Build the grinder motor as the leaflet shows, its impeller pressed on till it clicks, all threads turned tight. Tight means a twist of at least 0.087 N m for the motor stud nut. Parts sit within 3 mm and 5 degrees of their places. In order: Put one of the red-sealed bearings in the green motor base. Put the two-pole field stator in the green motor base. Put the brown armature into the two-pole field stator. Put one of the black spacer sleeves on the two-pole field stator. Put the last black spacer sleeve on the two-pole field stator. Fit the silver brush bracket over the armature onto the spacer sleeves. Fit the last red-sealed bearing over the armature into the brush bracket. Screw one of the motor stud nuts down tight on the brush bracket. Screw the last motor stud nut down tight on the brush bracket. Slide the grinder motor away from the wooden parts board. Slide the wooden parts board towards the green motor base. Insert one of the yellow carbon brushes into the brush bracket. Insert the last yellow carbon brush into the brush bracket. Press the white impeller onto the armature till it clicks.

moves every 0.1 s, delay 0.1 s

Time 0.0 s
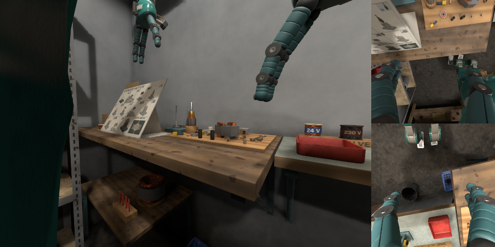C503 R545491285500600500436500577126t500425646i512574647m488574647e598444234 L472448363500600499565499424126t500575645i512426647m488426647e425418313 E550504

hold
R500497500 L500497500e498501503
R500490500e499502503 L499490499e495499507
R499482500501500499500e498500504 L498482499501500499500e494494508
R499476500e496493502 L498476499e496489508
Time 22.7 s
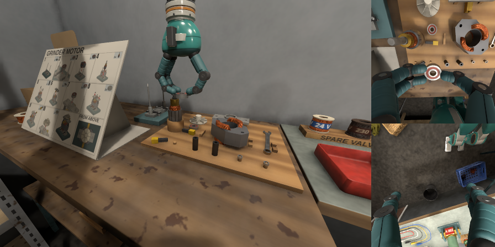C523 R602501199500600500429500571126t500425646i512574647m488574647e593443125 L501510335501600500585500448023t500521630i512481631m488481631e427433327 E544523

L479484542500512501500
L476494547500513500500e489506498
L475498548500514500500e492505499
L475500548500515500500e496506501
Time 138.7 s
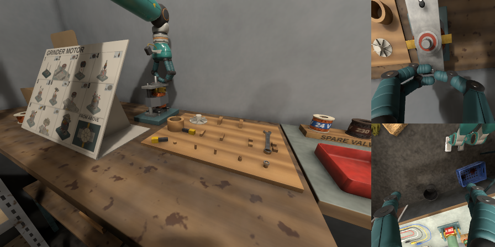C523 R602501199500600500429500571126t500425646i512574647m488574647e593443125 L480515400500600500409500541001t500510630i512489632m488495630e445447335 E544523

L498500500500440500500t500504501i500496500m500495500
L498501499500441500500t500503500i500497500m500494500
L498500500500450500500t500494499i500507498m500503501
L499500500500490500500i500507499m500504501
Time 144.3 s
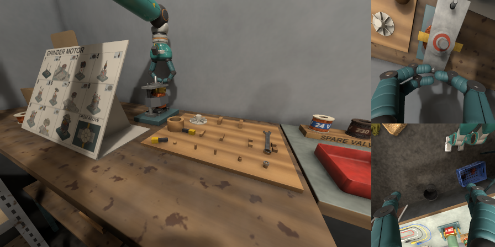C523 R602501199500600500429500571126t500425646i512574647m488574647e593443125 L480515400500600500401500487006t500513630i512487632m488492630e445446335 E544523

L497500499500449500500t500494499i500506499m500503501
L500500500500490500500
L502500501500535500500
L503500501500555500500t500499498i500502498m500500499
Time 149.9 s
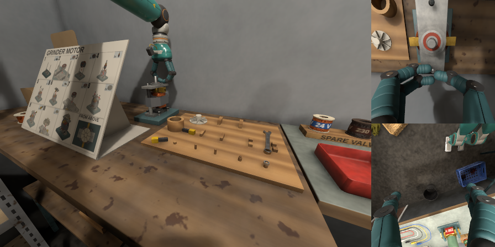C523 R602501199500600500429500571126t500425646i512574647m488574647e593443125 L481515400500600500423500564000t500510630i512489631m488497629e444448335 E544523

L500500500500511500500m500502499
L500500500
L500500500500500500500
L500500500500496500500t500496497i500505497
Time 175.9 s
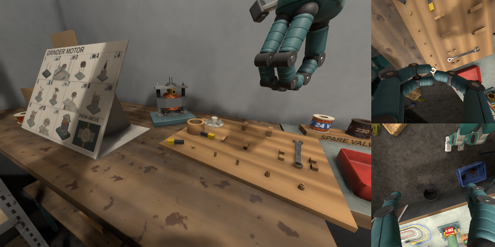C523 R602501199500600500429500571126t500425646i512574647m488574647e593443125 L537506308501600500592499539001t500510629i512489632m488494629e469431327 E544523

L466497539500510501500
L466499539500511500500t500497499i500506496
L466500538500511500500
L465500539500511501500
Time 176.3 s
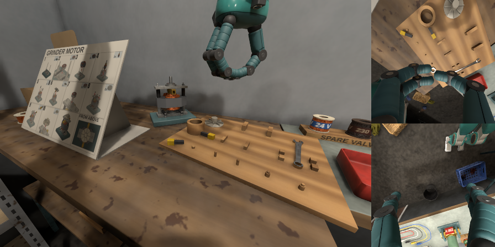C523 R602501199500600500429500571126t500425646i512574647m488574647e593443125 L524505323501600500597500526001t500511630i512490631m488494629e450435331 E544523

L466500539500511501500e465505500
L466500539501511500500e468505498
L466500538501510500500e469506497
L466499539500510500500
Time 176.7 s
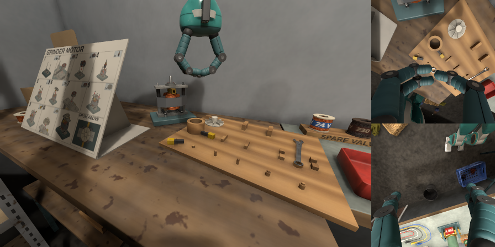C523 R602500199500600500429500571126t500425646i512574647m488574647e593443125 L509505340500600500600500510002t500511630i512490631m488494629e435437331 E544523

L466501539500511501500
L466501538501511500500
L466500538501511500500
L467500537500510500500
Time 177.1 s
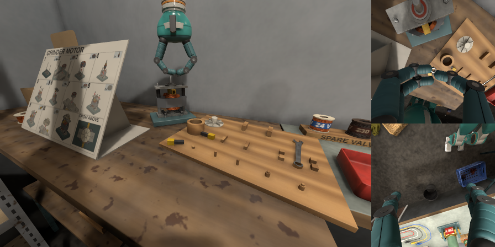C523 R602501199500600500429500571126t500425646i512574647m488574647e593443125 L494505357500600500600500493002t500511631i512490631m488494629e424441329 E544523

L469501535500510500500
L473502530501509501500
L478502526501507501500
L483504520500506500500e498501500
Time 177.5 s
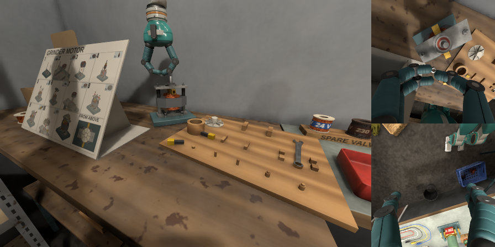C523 R602501199500600500429500571126t500425646i512574647m488574647e593443125 L482506371500600500598500480002t500511631i512490631m488494629e421443328 E544523

L488504514500504500500e499500500
L494503507e500500500
hold
L500500500
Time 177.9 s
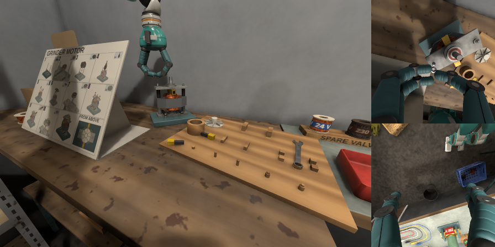C523 R602501199500600500429500571126t500425646i512574647m488574647e593443125 L478508375500600500597500477002t500511631i512490631m488494629e420444328 E544523

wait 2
L500501500
L501503499
L501505499
L500506499t500495497i500505498
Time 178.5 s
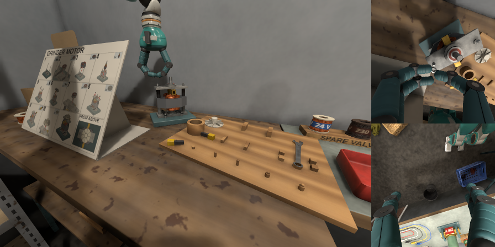C523 R602501199500600500429500571126t500425646i512574647m488574647e593443125 L479509375500600500597500477002t500511631i512490631m488494629e420444328 E544523

L500505499
L500504500
L500504500
L500504500
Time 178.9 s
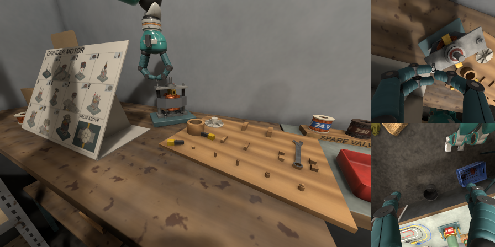C523 R602501199500600500429500571126t500425646i512574647m488574647e593443125 L479511375500600500597500477001t500510630i512490631m488494629e420444328 E544523

hold
hold
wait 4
L500501500
hold
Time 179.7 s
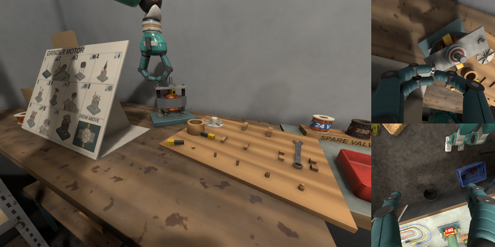C523 R602501199500600500429500571126t500425646i512574647m488574647e593443125 L479512375500600500597500477001t500510630i512489631m488494629e420444328 E544523

L500502500
L500502500
L500502500
L500502500
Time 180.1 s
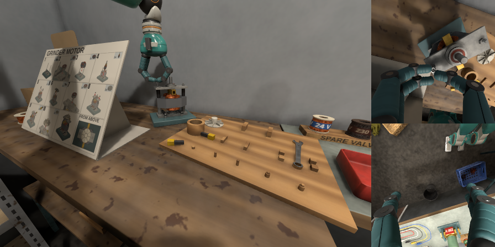C523 R602501199500600500429500571126t500425646i512574647m488574647e593443125 L479513375500600500597500477001t500510630i512489631m488494629e420445328 E544523

L500503500
L500503500
L500504500
L500503500
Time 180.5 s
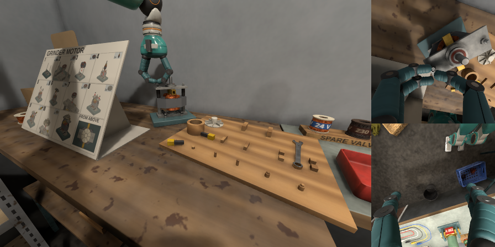C523 R602501199500600500429500571126t500425646i512574647m488574647e593443125 L479514375500600500597500477001t500510630i512489632m488494629e420445329 E544523

L500503500
Lt500497498i500507496
L500500500
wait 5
L498500501500525500500t500496498m500501500
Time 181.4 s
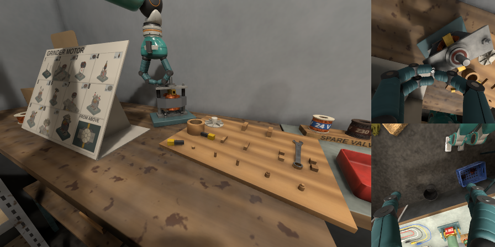C523 R602501199500600500429500571126t500425646i512574647m488574647e593443125 L479514375500600500597500477001t500510630i512490631m488494629e420445329 E544523

L497500502500551500500i500507496
L497500502500558500500t500495497
L497500502500558500500m500501500
L498500503501559500500i500508496
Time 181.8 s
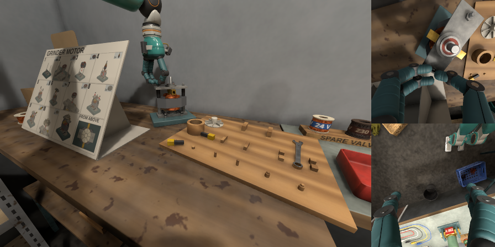C523 R602501199500600500429500571126t500425646i512574647m488574647e593443125 L478514375500600500550500413001t500511630i512490631m488495629e420446329 E544523

L499500503501552500500t500496498i500506497e500499500
L499500501500509500500t500499499i500502499
L500500499500464500500t500501500i500499500m500499500
L501501498500445500500t500502500i500497500m500497500
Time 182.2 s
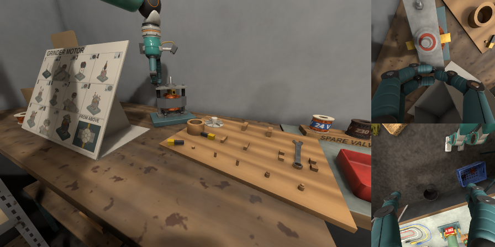C523 R602501199500600500429500571126t500425646i512574647m488574647e593443125 L477514376500600500535500406001t500511631i512490631m488496629e419446329 E544523

L502501498500441499500t500503500i500496500m500496500
L503501498500440499500i500498500e501496500
L502501499499449500500t500494499i500506499m500502502
L501500500500491500500i500506499
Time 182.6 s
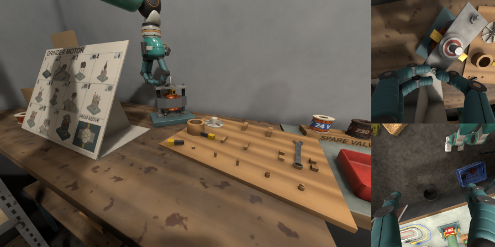C523 R602501199500600500429500571126t500425646i512574647m488574647e593443125 L478515375500600500590500457007t500514631i512487631m488492629e420445329 E544523

L498500500500536500500i500506499
L497500501500555500500t500499499i500502499m500499500
L497501502500559501500t500497497i500504497m500500499
L498501503500559501500t500495496i500506496m500502498e500501500
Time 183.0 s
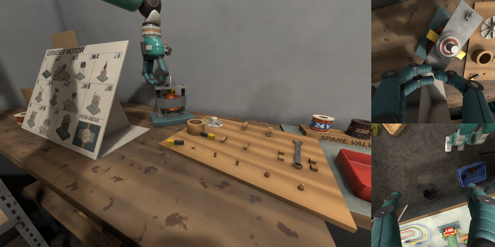C523 R602501199500600500429500571126t500425646i512574647m488574647e593443125 L478515375500600500559500419001t500510631i512490632m488495631e419447329 E544523

L499501503500551500500t500495497i500504497
L499500501500510500500t500498499i500502499m500501500
L500500499500465500500t500501500i500499500m500498501
L501500498500445500500t500503500i500497500m500496501e500496499
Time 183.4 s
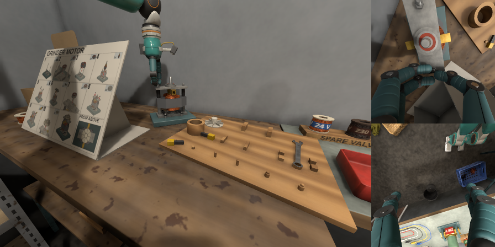C523 R602501199500600500429500571126t500425646i512574647m488574647e593443125 L477515376500600500525500403001t500511630i512490631m488496629e419447329 E544523

L502501498500441499500t500504500i500496500m500494501
L503500498500441500500
L502501499500449500500t500494499i500506499m500503500
L501500500500490500500i500506499m500505500
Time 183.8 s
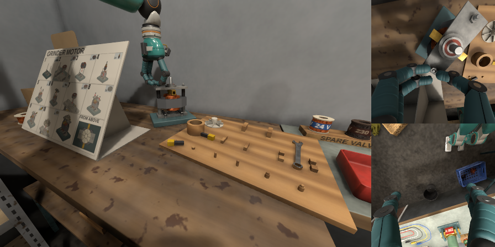C523 R602502199500600500429500571126t500425646i512574647m488574647e593443125 L478515375500600500590500456008t500514631i512486631m488491631e420446329 E544523

L498500501500535500500i500506499
L497500502500555500500t500499499i500501499m500500499e500498500
L497501502500559500500t500497497i500503498m500500499
L498501503500559500500t500495496i500505497m500501498
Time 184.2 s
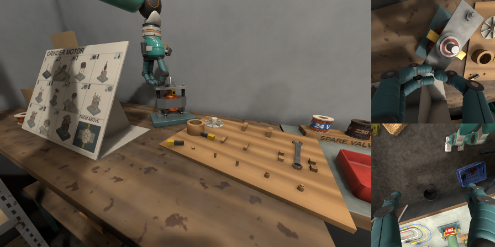C523 R602501199500600500429500571126t500425646i512574647m488574647e593443125 L478515375500600500550500413001t500511630i512489631m488495630e420446329 E544523

L498500503500551500500t500496497i500504498m500502499
L499500501500510500500t500499499i500501499m500501500
L500500499500465500500t500501500i500499500m500498501
L501500498500444500500t500503500i500497500m500496501
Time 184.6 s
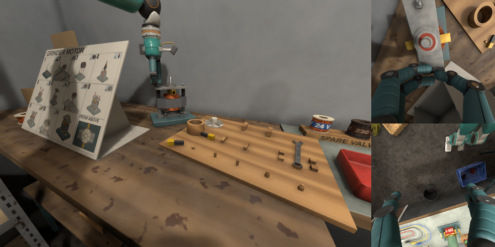C523 R602501199500600500429500571126t500425646i512574647m488574647e593443125 L477515375500600500534500406001t500511630i512490631m488496629e419447329 E544523

L502500498500441500500t500504501i500496501m500495501e501496500
L503500498500441500500t500503500i500498500
L503500499500449500500t500494499i500505499m500503500
L500500500500490500500i500506499m500504500
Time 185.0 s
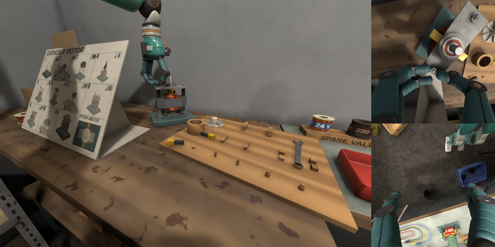C523 R602501199500600500429500571126t500425646i512574647m488574647e593443125 L478515375500600500593500464006t500513630i512488631m488492630e420446329 E544523

L498500501500535500500
L497500502500555500500t500499499i500501499m500499500
L497501502500559500500t500497497i500503498m500500499e500499500
L498501503500559500500t500495496i500504497m500502499
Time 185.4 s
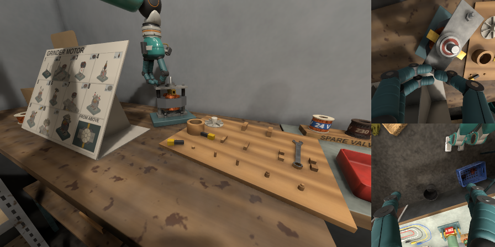C523 R602501199500600500429500571126t500425646i512574647m488574647e593443125 L478515375500600500559500419001t500511631i512490631m488495630e419446329 E544523

L499500503501551500500t500496497m500502499
L499500501500509500500t500499499i500501499m500501500
L500500499500466500500t500501500i500499500m500498501
L501500498500445500500t500503500i500497500m500496501
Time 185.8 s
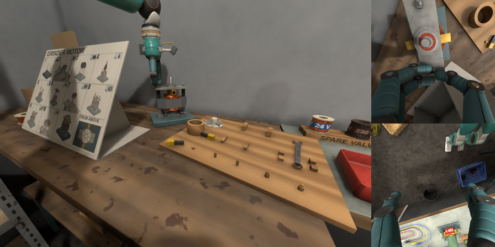C523 R602501199500600500429500571126t500425646i512574647m488574647e593443125 L477515376500600500525500403001t500511630i512490631m488496629e419447329 E544523

L502500498500441500500t500503501i500496501m500495501e501496500
L503500498500441500500t500503500i500498500
L503500499500449500500t500494499i500505499m500503500
L500500500500491500500t500493499i500506500
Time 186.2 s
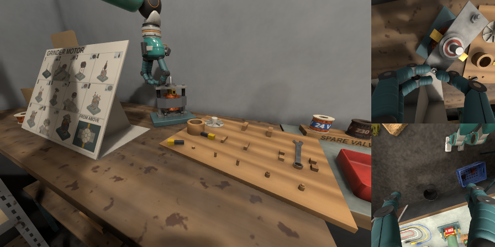C523 R602501199500600500429500571126t500425646i512574647m488574647e593443125 L478515375500600500593500464006t500513630i512488631m488492630e420446329 E544523

L498501500500535500500m500504500
L497501501500555500500t500499499i500501499m500499500
L497501502500559500500t500498497i500503497m500500499e501499501
L497501503500559500500t500496496i500505496m500502498
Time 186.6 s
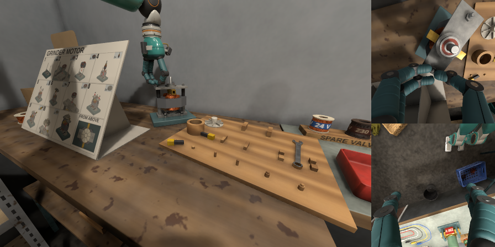C523 R602501199500600500429500571126t500425646i512574647m488574647e593443125 L478515375500600500559500419001t500510631i512489632m488495630e419446329 E544523

L499500503500551500500t500496497i500504498
L499500501500510500500t500498500i500501500m500500501
L500500499500465500500t500501501i500499501m500498502
L501500498500445500500t500502500i500497500m500496501
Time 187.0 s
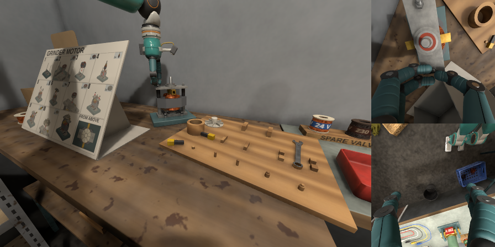C523 R602501199500600500429500571126t500425646i512574647m488574647e593443125 L477515375500600500535500406001t500511630i512490631m488496630e419447329 E544523

L502500498500441500500t500504500i500496500m500495500
L503500498500441500500t500503500i500498500m500496500e503496501
L503500499500449500500t500498499i500505500m500503501
L501500500500490500500t500498499
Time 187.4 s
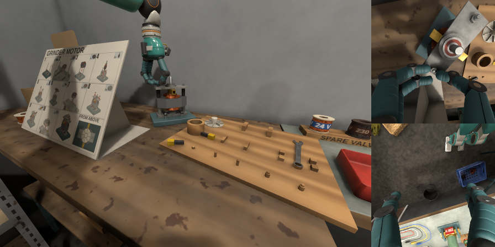C523 R602501199500600500429500571126t500425646i512574647m488574647e593443125 L478515375500600500590500457008t500514631i512487631m488492630e420445329 E544523

L498501501500535500500i500506499m500504500
L497500501500556500500t500499499i500501499m500501499
L498500502500559500500t500497498i500502498m500501498
L499500502500559500500t500495497i500504497m500502498e500499500
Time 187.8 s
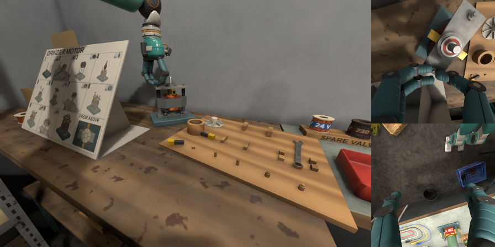C523 R602501199500600500429500571126t500425646i512574647m488574647e593443125 L478515375500600500550500413002t500512630i512490631m488496630e419447329 E544523

L500500502500556500500t500494497i500505497m500503498
L500500502500534500500
L500500501500512500500i500506497
hold
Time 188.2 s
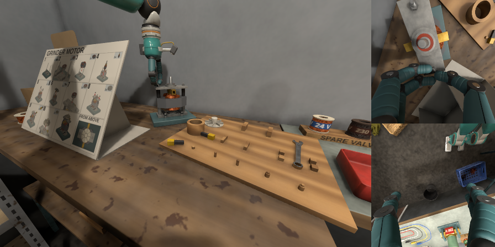C523 R602501199500600500429500571126t500425646i512574647m488574647e593443125 L477515376500600500499500400000t500511629i512490631m488498628e420447329 E544523

hold
L500500499500475500500t500496498i500505498
L500500498500450500500t500499499i500502499
L501500498500441500500t500501500i500499500m500499500
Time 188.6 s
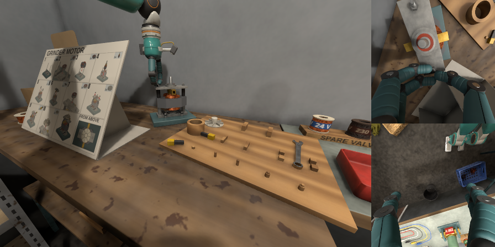C523 R602501199500600500429500571126t500425646i512574647m488574647e593443125 L478515376500600500524500403000t500511629i512490631m488498628e419447329 E544523

L502501498500441500500t500502500i500497500m500497500e501497500
L502501498499441500500t500503500i500496500m500496500
L502500499499448500500t500499500i500505499m500498502
L500500500500490500500t500499500i500506499
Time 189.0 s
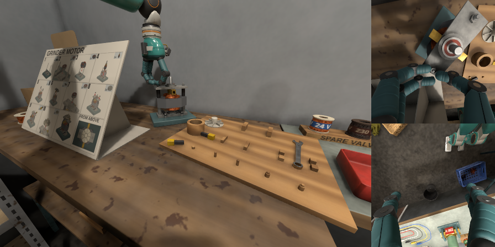C523 R602501199500600500429500571126t500425646i512574647m488574647e593443125 L478515375500600500593500464004t500513629i512488631m488495628e420446329 E544523

L499500501501535500500
L498500501500556500500t500499499i500501499m500499500e500499500
L498500502500559500500t500496498i500502498m500501499
L499500502500560500500t500494497i500504497m500502499
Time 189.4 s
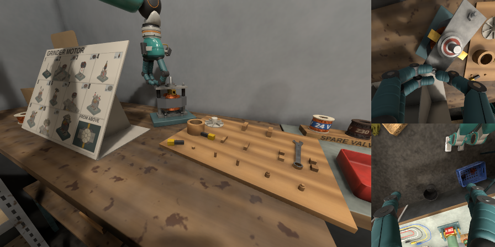C523 R602501199500600500429500571126t500425646i512574647m488574647e593443125 L478515375500600500559500419003t500513630i512490632m488495630e419446329 E544523

L499500502500551501500t500496498i500504498m500502499
L500500500500509500500t500499500i500501500m500500501
L501500499500465500500t500502500i500499500m500498500
L501500498500445500500t500504500i500498500m500496500e501496500
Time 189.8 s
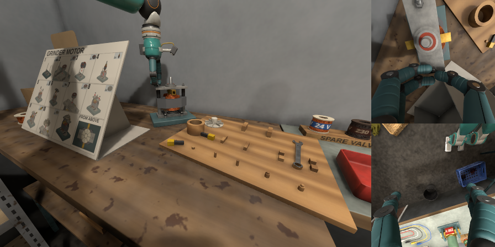C523 R602501199500600500429500571126t500425646i512574647m488574647e593443125 L477515376500600500525500403001t500511629i512490631m488496630e419447329 E544523

L502500498500441500500t500504500i500497500m500496500
L503500498500440500500t500502500m500494501
L502500499500449500500t500494500i500505499m500502501
L500500500500491500500
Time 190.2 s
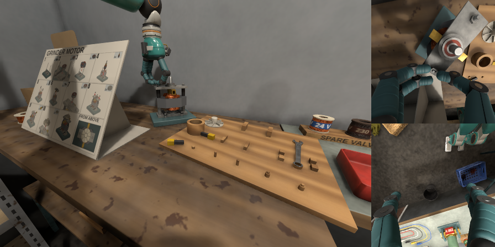C523 R602501199500600500429500571126t500425646i512574647m488574647e593443125 L478515375500600500590500457008t500515629i512487631m488491630e420446329 E544523

L498500501500535500500t500494500
L497501501500555500500t500499499i500501499m500499500e498499499
L497501502500559500500t500498498i500503498m500500499
L498501503500559500500t500496497i500505497m500501499
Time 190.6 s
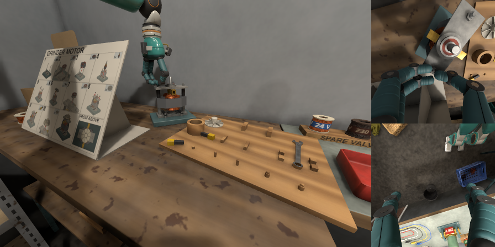C523 R602501199500600500429500571126t500425646i512574647m488574647e593443125 L478515375500600500559500419002t500511630i512490632m488494630e420446329 E544523

L499501503500552500500i500504498m500502499
L499500501500509500500t500499499i500501499m500501500
L500500498500465500500t500501500i500499500m500498500e499496499
L501500498500445500500t500502500i500497500m500496501
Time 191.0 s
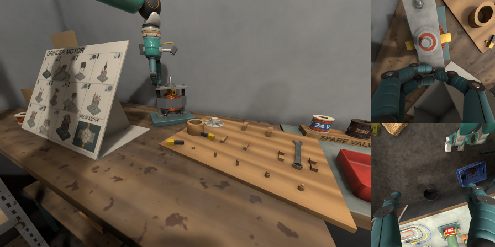C523 R602501199500600500429500571126t500425646i512574647m488574647e593443125 L477515375500600500535500406002t500511630i512490631m488495630e420446329 E544523

L502500498500441500500t500503501i500496501m500496501
L503500498500441500500i500498500
L503500499500449500500t500495499i500505499m500504500
L501500500500490500500t500493499i500506499m500504500
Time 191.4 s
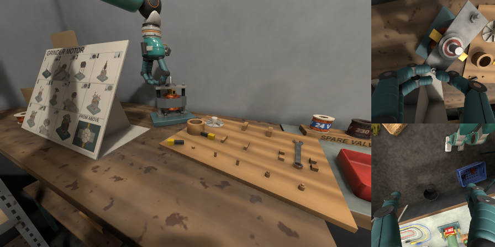C523 R602501199500600500429500571126t500425646i512574647m488574647e593443125 L478515375500600500590500456007t500514630i512487631m488492630e420446329 E544523

L498500501500534500500e499497499
L497501501500555500500t500499499i500501499m500499500
L497501502500559500500t500498497i500503497m500500499
L497501503500560500500t500496496i500505496m500502498
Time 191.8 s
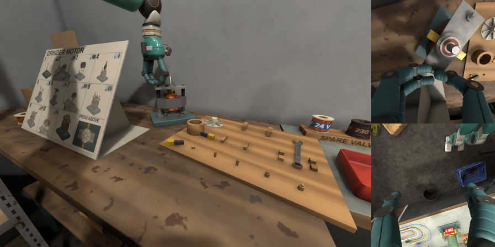C523 R602501199500600500429500571126t500425646i512574647m488574647e593443125 L478515375500600500559500419001t500510630i512489632m488495630e420446329 E544523

L498500503500552500500t500496498i500504498
L499500501500509500500t500498500i500501500m500501500
L500500499500465500500t500500501i500499501m500498502
L501500498500445500500t500502500i500497500m500496501e501496500
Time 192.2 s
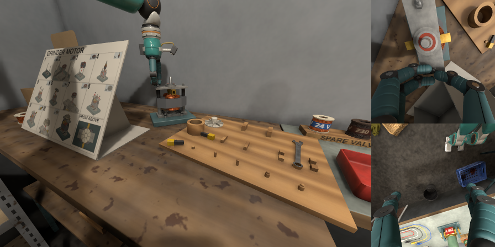C523 R602501199500600500429500571126t500425646i512574647m488574647e593443125 L477515376500600499525499403000t500510630i512489631m488496629e419447329 E544523

L502501498500441500500t500503500i500496500m500495501
L503500499500441500500i500498500
L503500499500449500500t500498499i500505499m500503500
L501500500500491500500t500498499m500504500
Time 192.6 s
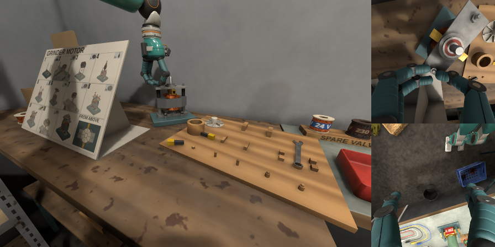C523 R602501199500600500429500571126t500425646i512574647m488574647e593443125 L478515375500600500593500464006t500513630i512487631m488492630e420446329 E544523

L498500501500535500500
L497500501500555500500i500501500m500499500e498499499
L498500502500559500500t500497499i500501499m500500499
L499500502500559500500t500495497i500503498m500502498
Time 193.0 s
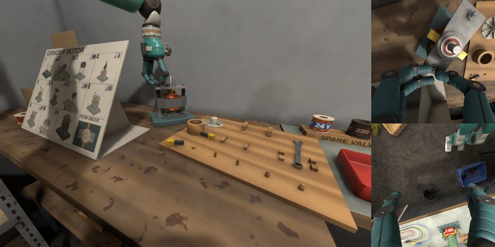C523 R602501199500600500429500571126t500425646i512574647m488574647e593443125 L478515375500600500559500419003t500512630i512490631m488495630e420446329 E544523

L499501502500552500500t500496497m500502499
L499500501500510500500t500499499i500501499m500501500
L500500499500465500500t500502500i500499500m500498501
L501500498500445500500t500504500i500498500m500496501e501496500
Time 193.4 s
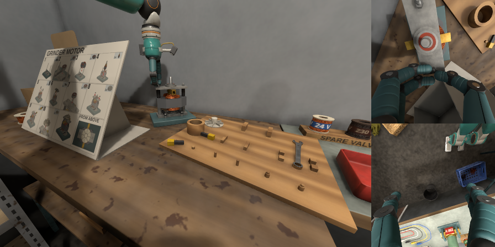C523 R602501199500600500429500571126t500425646i512574647m488574647e593443125 L477515376500600499524499403001t500511629i512490631m488496629e419447329 E544523

L502500498500441500500t500504501i500497501m500496501
L503500498500440500500i500498501
L503500499500448500500t500494500i500505500m500503501
L501500500500491500500
